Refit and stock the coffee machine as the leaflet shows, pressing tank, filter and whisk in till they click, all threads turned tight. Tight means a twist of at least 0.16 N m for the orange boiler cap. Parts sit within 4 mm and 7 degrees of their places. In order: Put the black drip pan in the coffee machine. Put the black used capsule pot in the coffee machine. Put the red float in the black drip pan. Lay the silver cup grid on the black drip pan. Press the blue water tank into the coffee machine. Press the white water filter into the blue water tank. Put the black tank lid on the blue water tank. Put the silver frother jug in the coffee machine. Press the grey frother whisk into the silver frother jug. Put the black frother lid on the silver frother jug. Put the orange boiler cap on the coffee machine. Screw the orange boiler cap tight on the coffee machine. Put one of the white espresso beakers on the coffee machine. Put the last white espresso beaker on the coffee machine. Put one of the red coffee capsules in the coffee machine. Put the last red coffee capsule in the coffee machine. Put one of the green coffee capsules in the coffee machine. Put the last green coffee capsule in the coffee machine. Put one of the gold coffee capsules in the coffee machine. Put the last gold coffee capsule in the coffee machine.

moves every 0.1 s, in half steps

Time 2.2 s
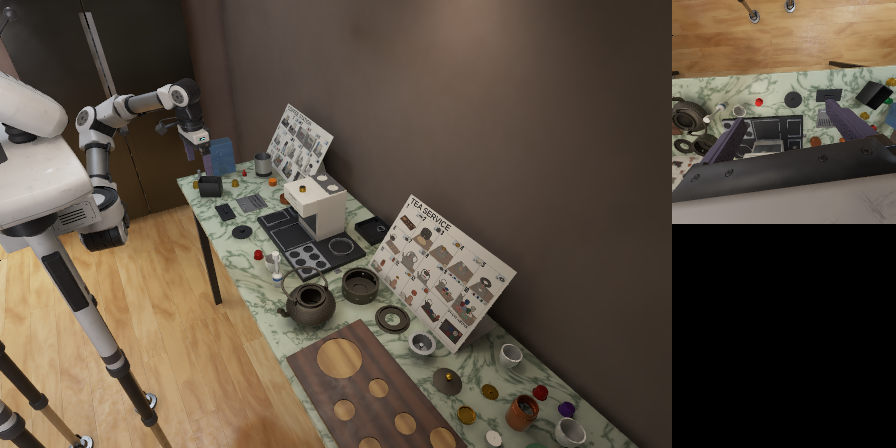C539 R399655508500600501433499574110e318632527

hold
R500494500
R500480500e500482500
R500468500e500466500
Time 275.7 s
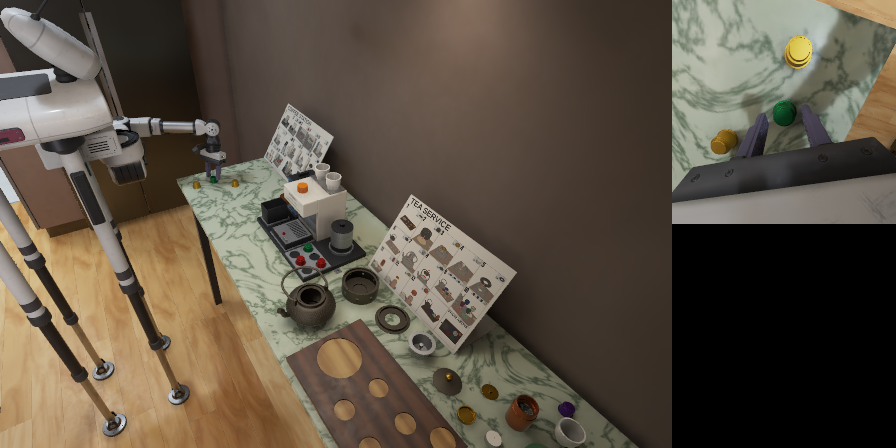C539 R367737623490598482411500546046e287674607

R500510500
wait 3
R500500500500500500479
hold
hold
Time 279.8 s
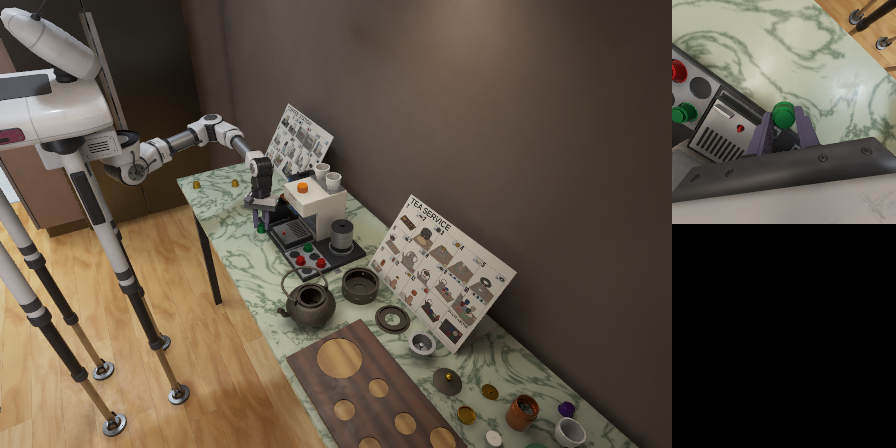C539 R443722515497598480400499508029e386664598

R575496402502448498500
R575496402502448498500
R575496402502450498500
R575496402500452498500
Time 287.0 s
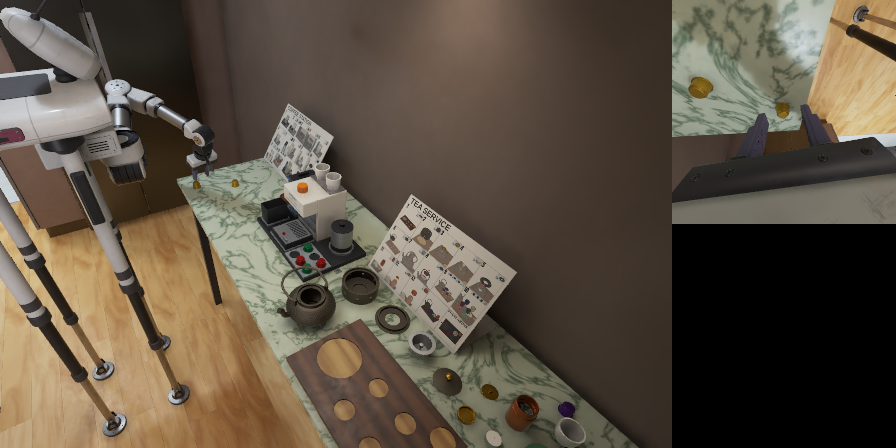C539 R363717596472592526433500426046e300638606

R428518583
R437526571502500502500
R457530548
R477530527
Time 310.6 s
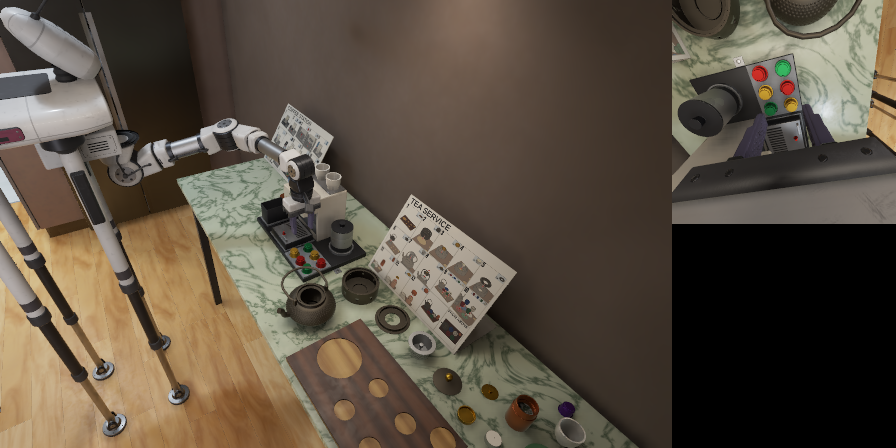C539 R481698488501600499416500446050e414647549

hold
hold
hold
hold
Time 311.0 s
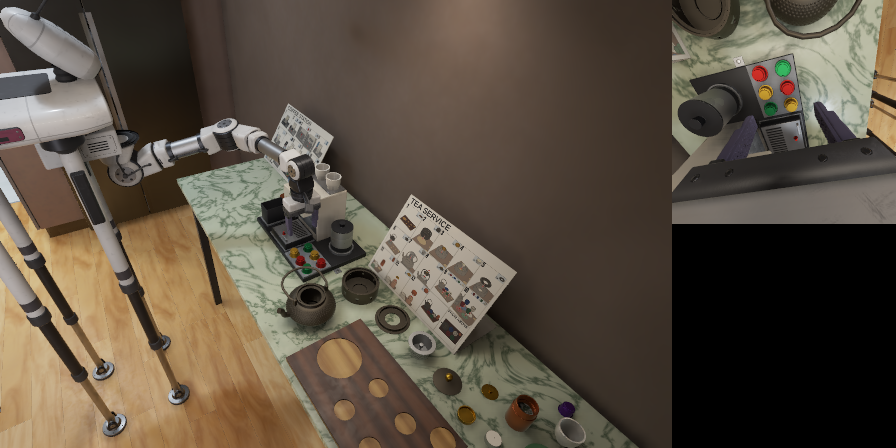C539 R481698488501600499416500446080e414647549

hold
hold
hold
hold
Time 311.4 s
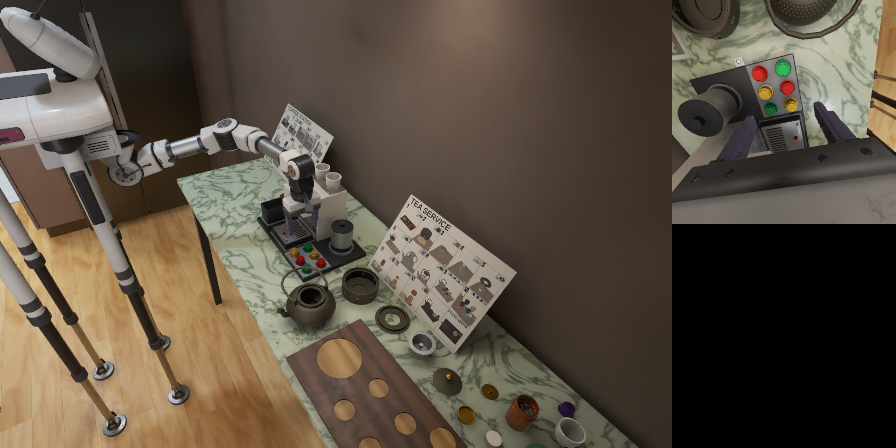C539 R481698488501600499416500446080e414647549

hold
hold
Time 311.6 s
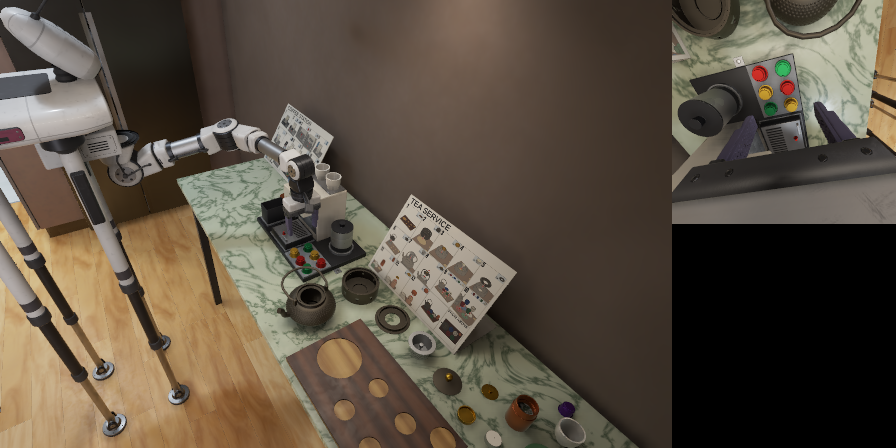C539 R481698488501600499416500446080e414647549

hold
hold
hold
hold
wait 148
done
